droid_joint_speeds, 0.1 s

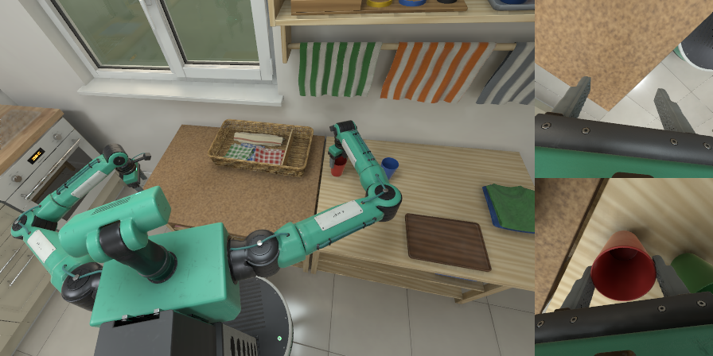R joints 87 80 -92 80 90 -84 -20, 535 -659 88, 1 0 -100, 35 -94 1, 73. L joints 83 51 -73 111 90 -102 -22, 542 246 184, 1 0 -100, -99 -16 -1, 84. Torso joints 539. Base. Camera -180 -302 1038, 59 0 -80, -16 -98 -11

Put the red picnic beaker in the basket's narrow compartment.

[0.05, 0.01, 0.05, 0.01, -0.01, -0.09, 0.00, 0.36, 0.00, 0.00, 0.00, 0.00, 0.00, 0.00, 0.00, 0.23, 0.000, 0.000, 0.000, 0.00]
